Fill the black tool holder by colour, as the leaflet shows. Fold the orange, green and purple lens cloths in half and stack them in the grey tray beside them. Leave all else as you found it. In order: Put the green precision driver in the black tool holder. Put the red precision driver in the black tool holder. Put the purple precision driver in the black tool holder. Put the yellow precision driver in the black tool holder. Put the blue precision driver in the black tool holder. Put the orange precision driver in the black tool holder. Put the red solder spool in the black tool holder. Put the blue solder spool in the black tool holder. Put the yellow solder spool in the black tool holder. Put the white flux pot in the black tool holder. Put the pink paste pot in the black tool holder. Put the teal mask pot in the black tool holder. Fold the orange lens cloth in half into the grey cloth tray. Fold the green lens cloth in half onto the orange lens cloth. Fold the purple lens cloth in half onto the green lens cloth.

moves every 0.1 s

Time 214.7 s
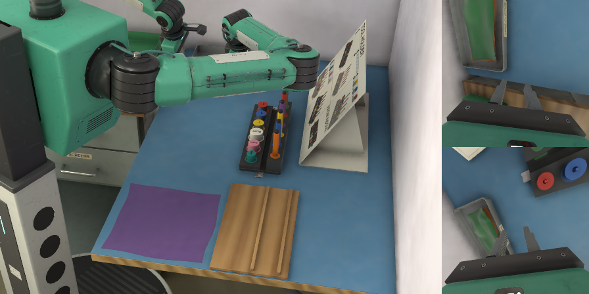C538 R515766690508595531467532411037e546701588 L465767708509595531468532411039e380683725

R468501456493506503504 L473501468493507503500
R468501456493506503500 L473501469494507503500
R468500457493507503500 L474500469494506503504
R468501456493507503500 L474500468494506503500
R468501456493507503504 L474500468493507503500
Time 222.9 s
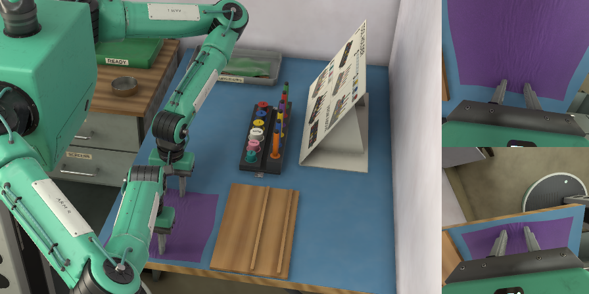C538 R460791524501600500402501518037e450720433 L469792576500600501402500518038e503704655

R498501500500500501495 L499501501499500500495
hold
L499501501500500500497
L499501500500500500490
R498501500500500500495 L500501500500500500496
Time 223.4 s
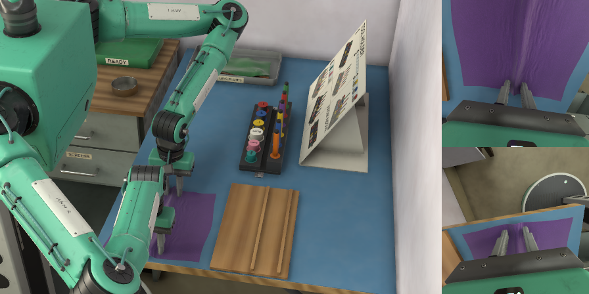C538 R460791524501600500402501518028e450720433 L468792577500600500402500518024e503704656

hold
R498501500500500501497
hold
R499501501500500500495 L499501500500500500495
hold
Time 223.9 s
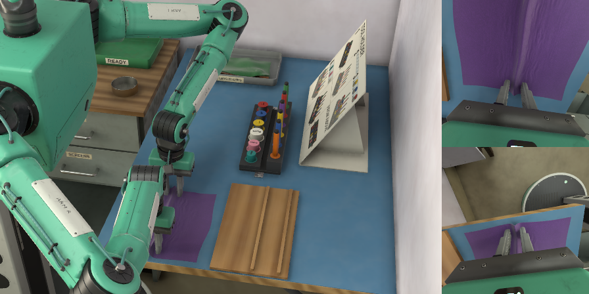C538 R460791524501600500402501518020e450720433 L469792576500600500402500518022e503704656

hold
L499501501500500500497
hold
hold
R499501500501500501495 L499501501500500500495
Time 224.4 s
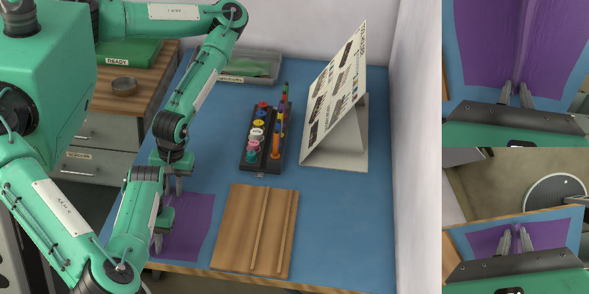C538 R460791524501600500402501518020e450720433 L469792576500600500402500518015e503704656

hold
R498501501500500500497 L499501500500500500497
hold
hold
hold
R498501501500500501496 L499501501500500500496
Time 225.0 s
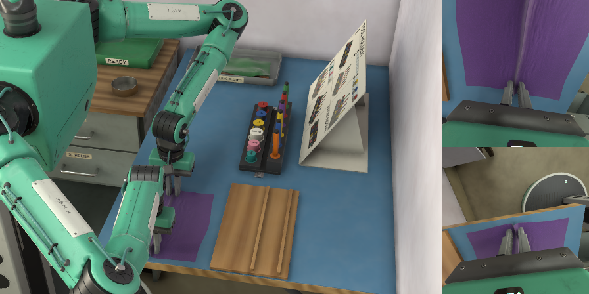C538 R460791524501600500402501518013e450720433 L469792576500600500402500518012e503704655

hold
R498501500500500500497 L499501501500500500497
hold
R499501500500500500497
hold
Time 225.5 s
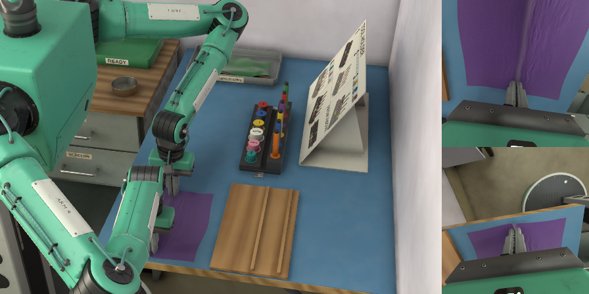C538 R460791524501600500402501518002e450720433 L469792576500600500402500518002e503704655

L499501501500500500497
R499501500500500500504
hold
L499501501500500500504
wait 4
R499499500 L499498501
R499496500 L499495501
R499491500e503492499 L499490500
